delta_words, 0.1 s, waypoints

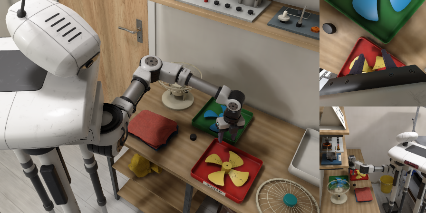R 302 983 840, 1 100 -1, 98 -1 22, 50. Base. Camera 1059, 0 69 73, 100 0 0

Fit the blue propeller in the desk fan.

R right 12 up 1 away 103 ccw 5 open 4 B500500500
